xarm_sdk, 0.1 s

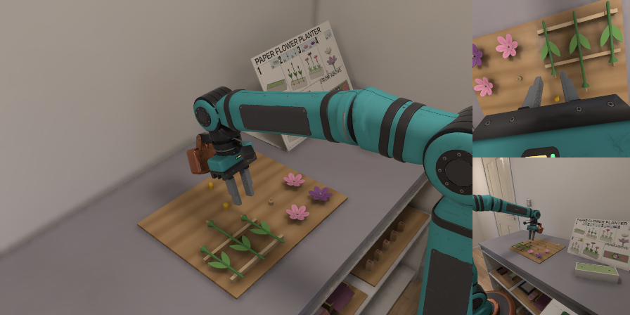R 551 177 92, -31 -13 -94, -36 93 -1, 34. Camera -219 568 819, 73 -36 -58, -45 -89 -1
arm.set_servo_cartesian([551.1, 177.2, 91.8, -179.3, -19.5, -159.4])
arm.set_gripper_position(261)

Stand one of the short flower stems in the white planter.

arm.set_servo_cartesian([551.1, 184.2, 73.5, -179.8, -20.2, -159.2])
